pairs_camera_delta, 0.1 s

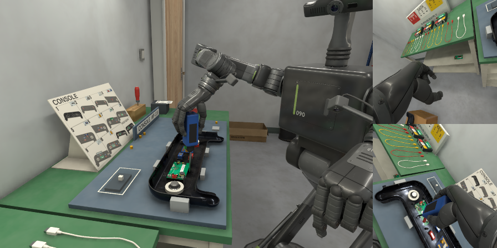R 16 23 702, 0 95 32, -94 11 -32, 36, tips 15 21 124, 20 71 126, 4 72 125, -13 73 120, -28 68 109. L 236 159 350, 0 95 32, 91 -13 39, 24, tips 15 -20 125, 15 -74 126, 6 -44 74, -10 -40 66, -21 -39 59. Base. Camera 428, 1 -95 -32

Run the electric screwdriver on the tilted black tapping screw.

R: position x=+2 y=-1 z=+0 grip=-15 thumb thumb_x=+0 thumb_y=+40 thumb_z=-15 index index_x=+0 index_y=-22 index_z=-6 middle middle_x=+1 middle_y=-11 middle_z=-3 ring ring_x=+1 ring_y=-8 ring_z=-3 little little_x=+0 little_y=+0 little_z=+0 | L: position x=+0 y=+0 z=+0 grip=+1 thumb thumb_x=+0 thumb_y=+0 thumb_z=+0 index index_x=+0 index_y=+0 index_z=+0 middle middle_x=+0 middle_y=+0 middle_z=+0 ring ring_x=+0 ring_y=+0 ring_z=-1 little little_x=+0 little_y=+0 little_z=-1 | base forward=+0 left=+0 turn_left=+0.0
